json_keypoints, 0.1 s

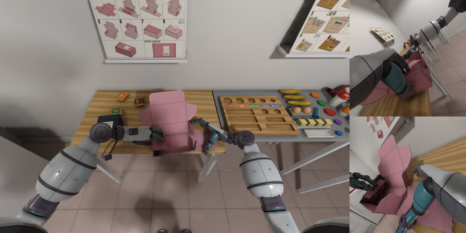R 526 -121 18, -26 88 -40, 95 31 6, 119, tips 21 -45 130, 30 160 131, 6 160 131. L 476 106 73, 19 -41 -89, -17 88 -44, 46, tips 21 -25 153, 30 -91 155, 6 -92 154. Base. Head 0 52. Camera 133 0 718, 62 0 -79, 0 -100 0
{"right": {"points": [557.8, -226.3, 65.2, 460.2, -142.2, 13.8, 592.2, -99.2, 21.6], "thumb": [21.0, -44.8, 129.6], "index": [29.6, 160.1, 130.6], "middle": [5.7, 160.1, 131.3]}, "left": {"points": [453.9, 154.6, 180.1, 470.8, 134.5, 58.5, 482.1, 76.6, 87.3], "thumb": [21.4, -25.4, 153.3], "index": [30.3, -91.1, 154.5], "middle": [5.9, -91.8, 154.3]}, "base": [0.0, 0.0, 0.000], "head": [0.000, 0.907]}

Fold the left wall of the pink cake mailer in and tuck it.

{"right": {"points": [555.2, -204.8, 64.1, 457.6, -120.7, 12.8, 589.6, -77.8, 20.5], "thumb": [21.4, -44.4, 130.1], "index": [29.5, 159.6, 131.2], "middle": [5.7, 160.3, 131.6]}, "left": {"points": [454.4, 154.0, 178.3, 471.1, 134.5, 56.6, 482.3, 76.7, 84.9], "thumb": [21.6, -24.8, 153.3], "index": [29.3, -91.2, 154.5], "middle": [5.9, -90.3, 154.3]}, "base": [0.0, -0.1, 0.000], "head": [-0.002, 0.908]}
